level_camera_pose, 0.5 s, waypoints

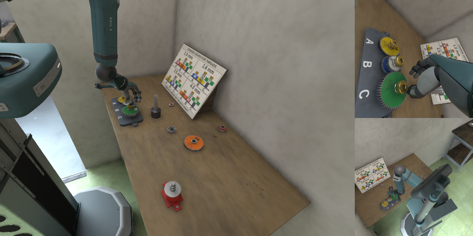R -175 491 698, 26 96 -6, 30 -2 95, 32, tips 10 23 124, 24 70 125, 6 71 126. Base. Camera 571, 5 64 77, 100 -8 0
R456623424526596494530498595032t500500500i500500500m500500500 B500500500

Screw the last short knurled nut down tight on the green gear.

R459623422509599495553499584050t528482499
